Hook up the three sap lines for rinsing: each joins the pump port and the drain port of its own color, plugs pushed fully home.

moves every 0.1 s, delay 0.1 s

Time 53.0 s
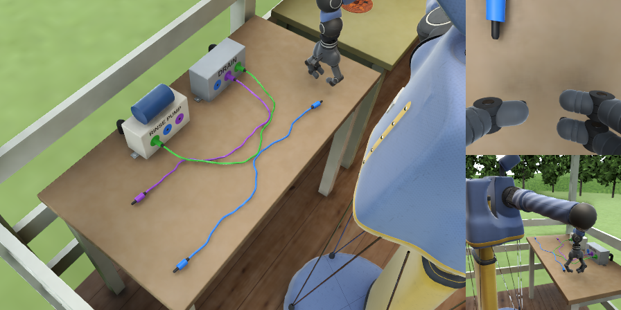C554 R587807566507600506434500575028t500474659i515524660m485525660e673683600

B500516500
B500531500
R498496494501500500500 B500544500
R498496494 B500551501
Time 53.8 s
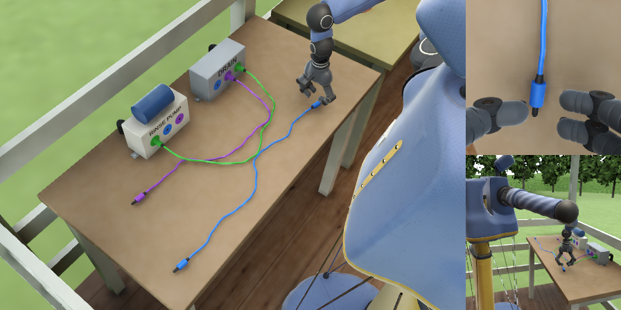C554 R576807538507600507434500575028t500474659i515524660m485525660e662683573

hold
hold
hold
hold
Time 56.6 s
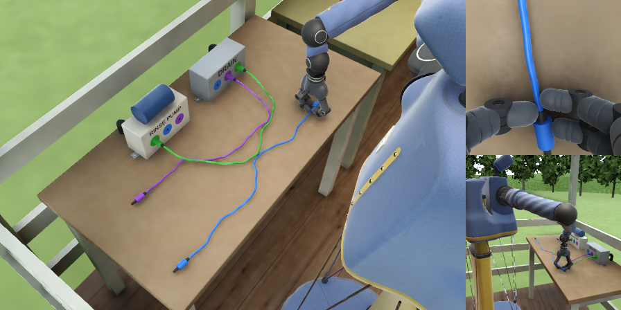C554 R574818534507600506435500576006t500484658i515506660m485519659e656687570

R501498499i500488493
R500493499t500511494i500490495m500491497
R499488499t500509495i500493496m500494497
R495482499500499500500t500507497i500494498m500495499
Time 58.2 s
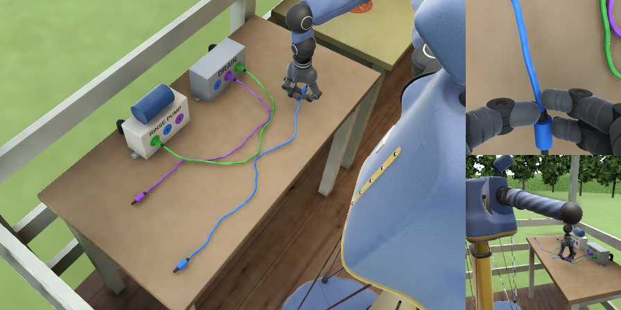C554 R561801536509599509417503555004t500485659i515506660m485518660e644687573

R491492499500493499500e488490502
R491494499500493499500e488490502
R490493500500492498500e488490503
R485490500501489498500e481489503
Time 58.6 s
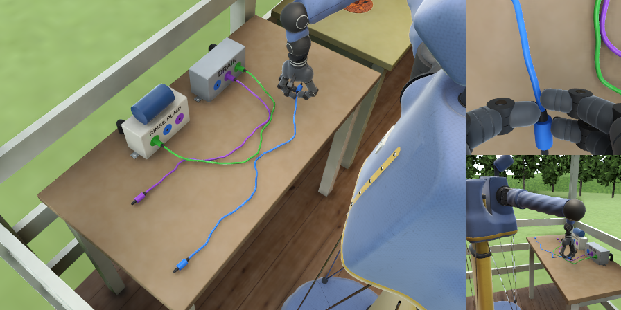C554 R557799536510599510411504546004t500485659i515506660m485518660e638683574

R480489500501485497500
R476489500500483497500
R474490500500483497500
R474490500501482497500
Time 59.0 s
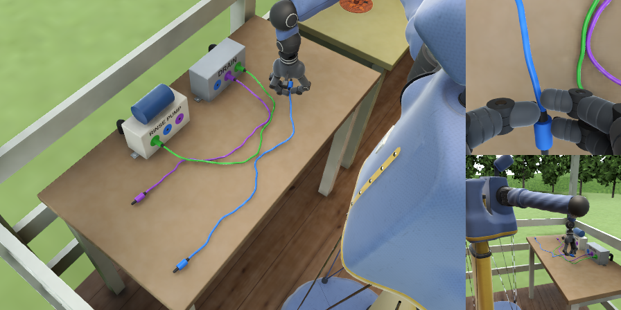C554 R549795537511599512404508526004t500485659i515506660m485518660e627679575

R473491500501481497500e463471499
R473494500501481497500t500509495i500493496m500493497e461467497
R471495501501481497500t500510494i500491495m500492496e463478496
R472498501501482497500t500509495i500492496m500493497e471492497
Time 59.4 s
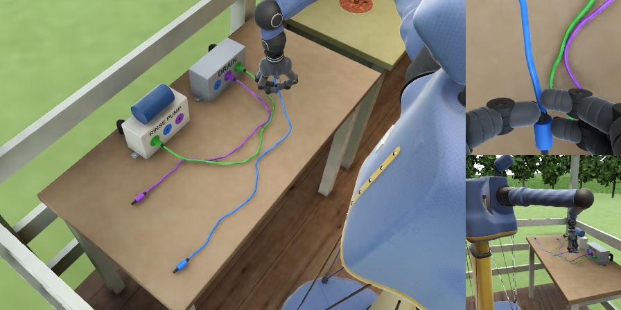C554 R537793537512598517401512499004t500485659i515506660m485518660e610668575

R473501500500482497500t500510494i500491495m500492496e474498497
R474504500500482497500t500512493i500490495m500491496e473499496
R474506499501482498500t500513492i500489494m500489495e472500495
R474508499501482498500t500515491i500488493m500488494e476501496
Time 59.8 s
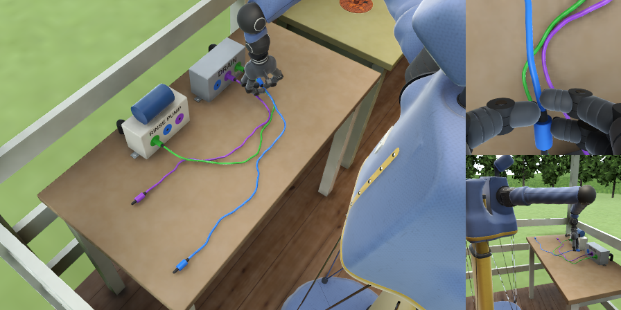C554 R524794539512597520406517471004t500485659i515506660m485518660e595665573

R475509500500482497500t500516490i500487492m500488494e476503495
R475510501500482497500m500488494e478504495
R475510502501481498500e480504495
R475512505501484498500e480506495
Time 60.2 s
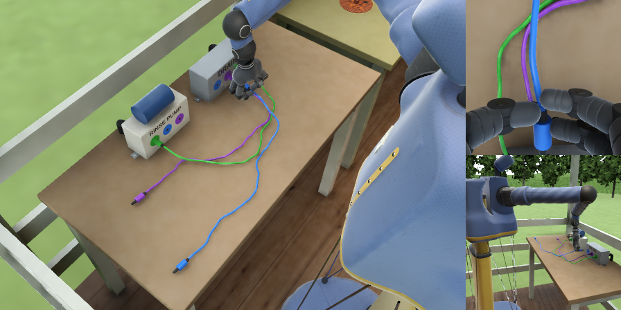C554 R513798539510597523418521447003t500486659i515506660m485517660e583665570

R475513507500489499500e482507495
R480512507500493500500
R487509506
R493503503
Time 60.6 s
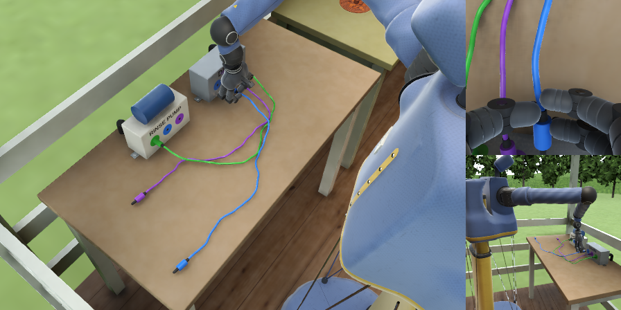C554 R502805543508596525430524433003t500486659i515506660m485517660e574667568

Rt500512493i500489495m500491496
Rt500509495i500492496m500494497
Rt500508496i500493497m500495498
Ri500493496
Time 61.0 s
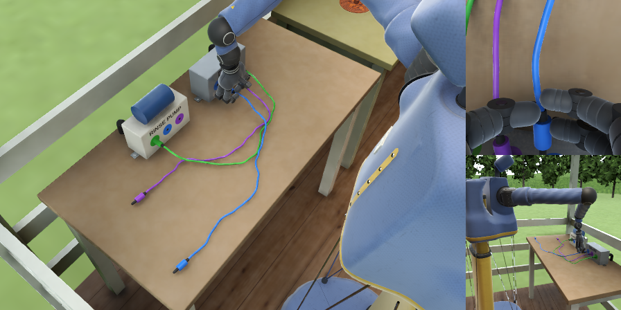C554 R500806544508596526430523432003t500486659i515506661m485517660e574668567

Rm500494497
R499499499
R496499499500499500500
R493498499500498499500
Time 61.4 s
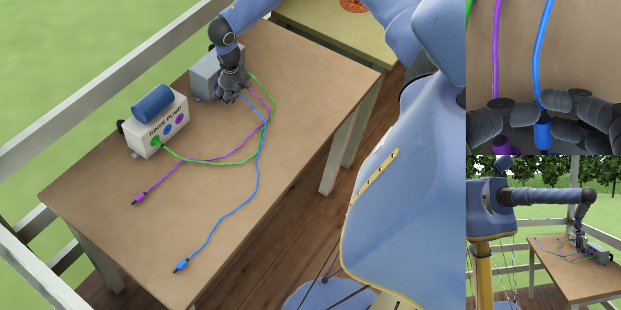C554 R500806544507596526430523433004t500485659i515506661m485517660e573668567

R491498499
R492499500500499500500
R495499502
R496498502
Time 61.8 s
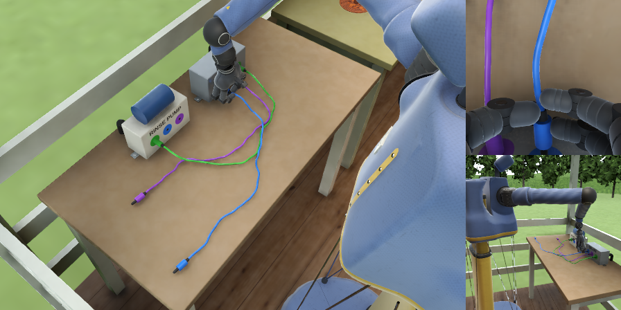C554 R496806544508596526432524431004t500485659i515506661m485517660e570668566

R496497502
R496498502
R495498502
R496498502
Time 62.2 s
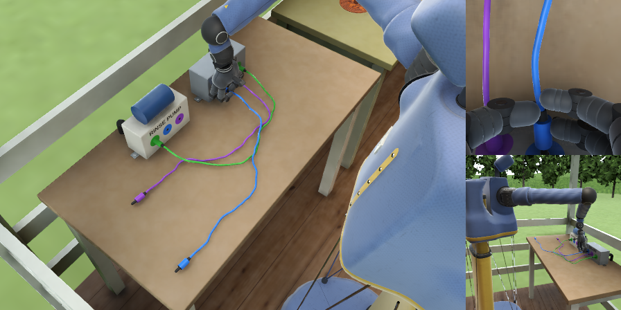C554 R494806546508596525432524431004t500485660i515506661m485518660e570668566

Rt500509495
Rt500510494i500491495m500492497
Rt500512493m500491496
Rt500513491i500489493m500490495
R499498499t500516490i500487492m500488494
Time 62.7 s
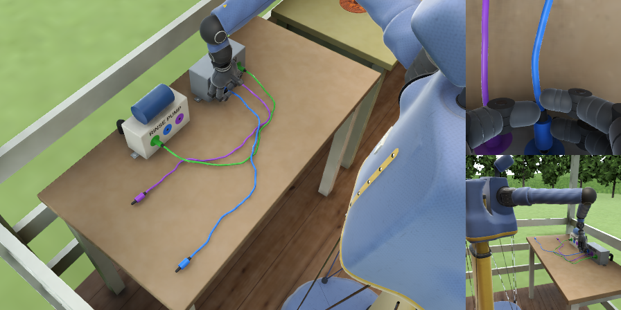C554 R493806547507596526432524431004t500486659i515506661m485517660e569668566

R498498500t500516489m500487493
R497499501m500487494
R497499502
R497498502e497500499
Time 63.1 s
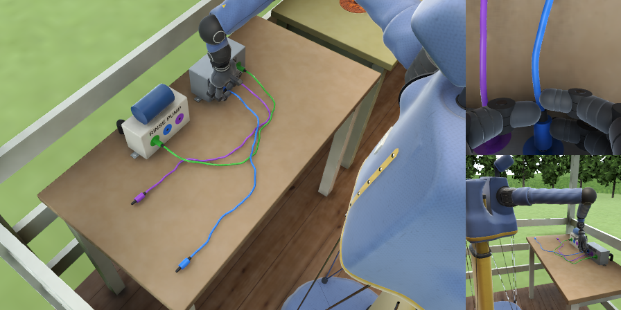C554 R492806547507596526432524431003t500486659i515506660m485517659e569668566

R496498503e497499499
R495498503
R496499503
R497498503
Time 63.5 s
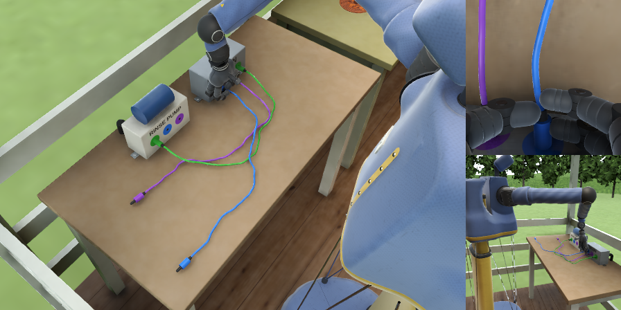C554 R491806548507596526432524431003t500486659i515506660m485517660e568668565

R496498503
R497498502500500500500t500515490m500488494
R500498500t500508494i500497496m500494497
R502498498t500495499i500511499m500503499
